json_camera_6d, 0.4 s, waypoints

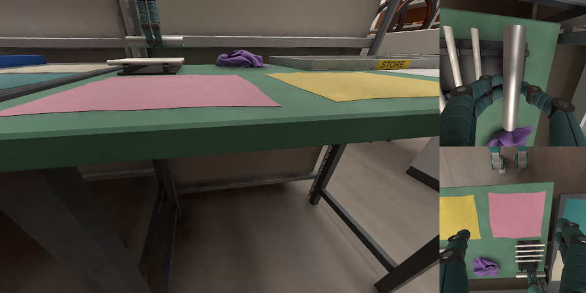R -52 -284 43, 0 85 52, -99 8 -13, 126, tips 0 -75 146, 12 74 147, -12 74 147. L -176 -296 443, -3 72 70, -15 -69 71, 19, tips 0 17 145, 12 -19 146, -12 -19 146. Base. Head -9 31. Camera 45, 0 -85 -52
{"right": {"position": [-0.052, -0.284, 0.043], "rotation": [0.149, 0.515, -0.844, -0.989, 0.076, -0.128], "gripper": 0.126, "thumb": [0.000, -0.075, 0.146], "index": [0.012, 0.074, 0.147], "middle": [-0.012, 0.074, 0.147]}, "left": {"position": [-0.176, -0.296, 0.443], "rotation": [-0.989, 0.083, -0.124, -0.146, -0.693, 0.705], "gripper": 0.019, "thumb": [0.000, 0.017, 0.145], "index": [0.012, -0.019, 0.146], "middle": [-0.012, -0.019, 0.146]}, "base": [0.000, 0.000, 0.000], "head": [-0.149, 0.549]}

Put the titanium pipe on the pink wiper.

{"right": {"position": [-0.049, -0.284, 0.044], "rotation": [0.149, 0.516, -0.844, -0.989, 0.078, -0.127], "gripper": 0.126, "thumb": [0.000, -0.073, 0.146], "index": [0.012, 0.072, 0.147], "middle": [-0.012, 0.072, 0.147]}, "left": {"position": [-0.175, -0.296, 0.439], "rotation": [-0.989, 0.082, -0.123, -0.145, -0.701, 0.698], "gripper": 0.004, "thumb": [0.000, 0.005, 0.140], "index": [0.012, -0.011, 0.143], "middle": [-0.012, -0.010, 0.143]}, "base": [0.000, 0.000, 0.000], "head": [-0.148, 0.540]}
